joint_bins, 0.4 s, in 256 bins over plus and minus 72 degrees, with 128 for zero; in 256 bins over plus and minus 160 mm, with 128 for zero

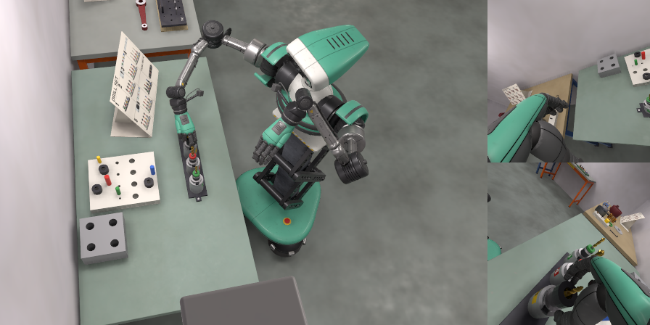R joints 109 73 -114 102 -56 56 123, 455 -265 144, 0 0 -100, 30 95 0, 51, tips 15 14 125, 24 80 126, 6 80 125, -10 40 66, -22 39 59. L joints 119 37 -57 92 81 -116 50, 437 153 540, 0 0 -100, -100 0 0, 96, tips 15 12 123, 21 -106 124, 4 -106 125, -13 -107 122, -28 -104 102. Torso joints 313. Base. Camera 1145 668 1834, -40 -34 -85, -74 67 8

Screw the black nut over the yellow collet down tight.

117 102 137 96 143 175 59 136 128 128 128 128 128 128 128 128 128 128 128 128 128 128 128 128 128 128 128 128 128 128 255 128 128 128 128 128 128 128 128 128 128 128 128 128 128 128 128 128 128 128
